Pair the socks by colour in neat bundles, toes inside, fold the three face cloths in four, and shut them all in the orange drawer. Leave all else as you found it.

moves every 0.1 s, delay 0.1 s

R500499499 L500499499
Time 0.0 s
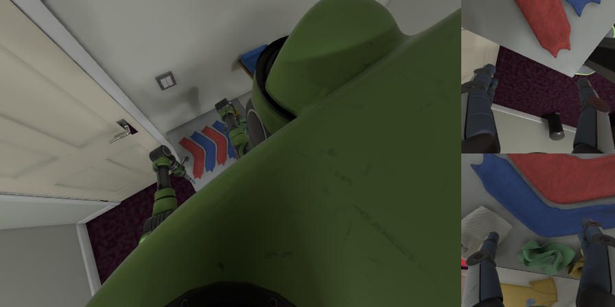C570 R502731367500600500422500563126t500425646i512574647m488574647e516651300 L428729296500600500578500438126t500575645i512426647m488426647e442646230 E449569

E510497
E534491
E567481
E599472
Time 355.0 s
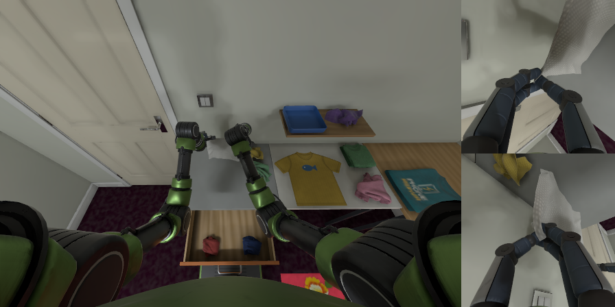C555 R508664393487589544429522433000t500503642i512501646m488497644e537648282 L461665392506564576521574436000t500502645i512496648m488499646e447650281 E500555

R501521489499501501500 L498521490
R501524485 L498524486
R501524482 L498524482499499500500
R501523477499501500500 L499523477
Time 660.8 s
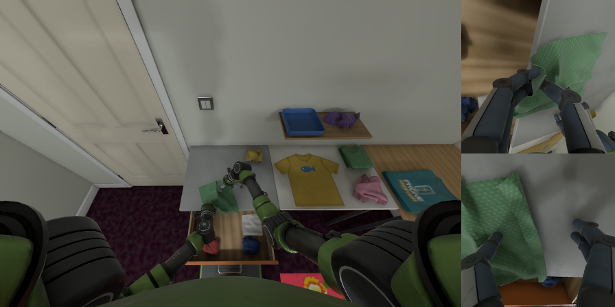C555 R503735346505600501597495524110t500434645i512561647m488562647e546653273 L474731313504593538482464591000t500500644i512495647m488496647e422651217 E500555

R505501500
R506500500t500504501
R506500500500500500500t500504501
R506500500t500504501
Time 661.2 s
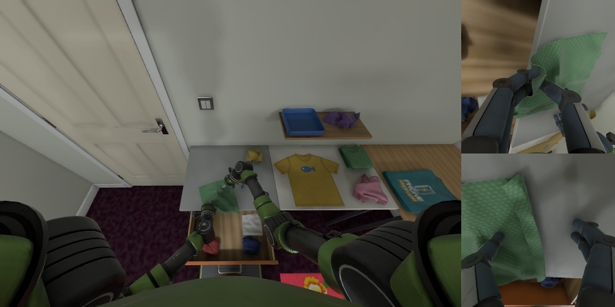C555 R505736347504600501597496524108t500436645i512561647m488562647e547653273 L474731313504593538482464591000t500500644i512495647m488496647e422651217 E500555

R505501500
R505501500
R505500500
R506500500500500500500
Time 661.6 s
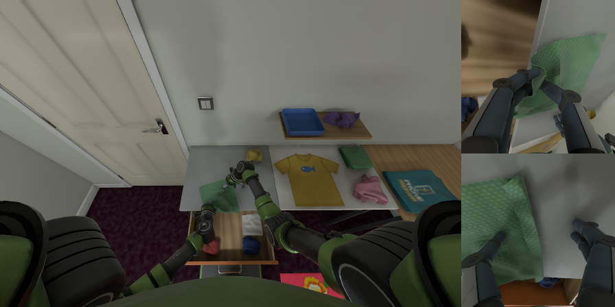C555 R506736347504600501597496524107t500438646i512561647m488562647e547653273 L474731313504593538482464591000t500500644i512495647m488496647e422651217 E500555

R506501500t500502501
R505501500
R505500500t500501500
R505500500t500501500
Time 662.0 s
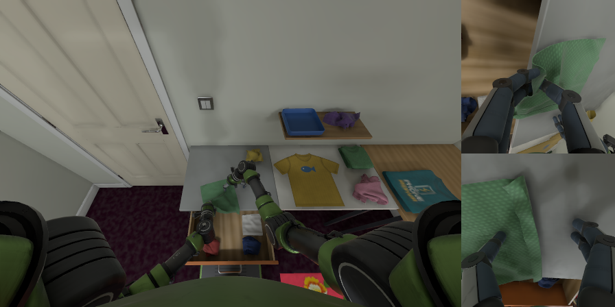C555 R508736348503600501597497524107t500438646i512561647m488562647e548653273 L474731313504593538482464591000t500500644i512495647m488496647e422651217 E500555

R506500500
R506500500
R506500500500500500500
hold
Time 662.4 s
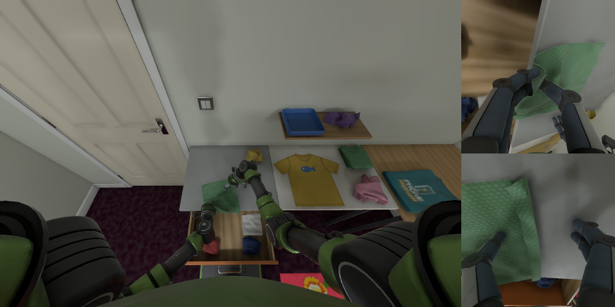C555 R509736348503600501597497524107t500438646i512561647m488562647e548653272 L474731313504593538482464591000t500500644i512495647m488496647e422651217 E500555

R503500500
R501500500t500500501
hold
hold
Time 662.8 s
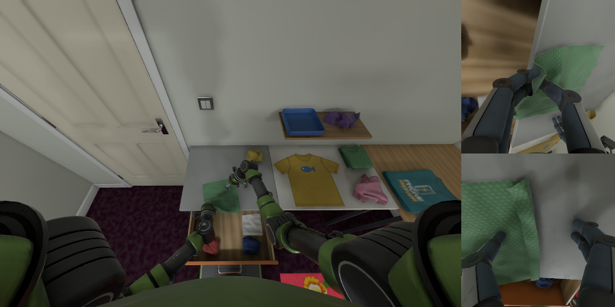C555 R510736348503600501597497524107t500437646i512561647m488562647e548653273 L474731313504593538482464591000t500500644i512495647m488496647e422651217 E500555

hold
Rt500500499 L499501496502500500500
L498503492505499501500
L497505487509498501500
L496506484513497502500
